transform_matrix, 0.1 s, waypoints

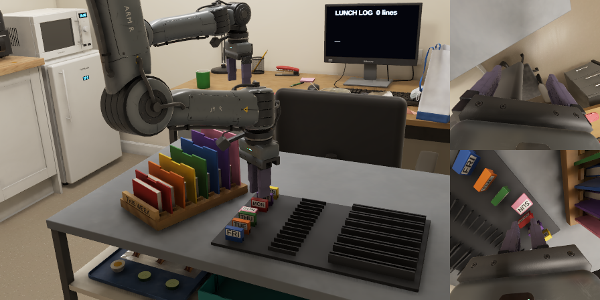R 364 -137 904, 0 0 -100, -12 99 0, 24. L 555 350 1048, 0 0 -100, 0 100 0, 94. Base. Camera -128 -1056 1410, 38 85 -36, 91 -42 -4
right matrix: -0.992 -0.123 0.003 0.364 -0.123 0.992 -0.005 -0.137 -0.003 -0.005 -1.000 0.904; gripper: 0.024
left matrix: -1.000 0.000 0.000 0.555 0.000 1.000 0.000 0.350 0.000 0.000 -1.000 1.048; gripper: 0.094
base: 0.000 0.000 0.000

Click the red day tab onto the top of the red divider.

right matrix: -0.712 -0.702 0.002 0.364 -0.702 0.712 -0.002 -0.137 -0.001 -0.003 -1.000 0.905
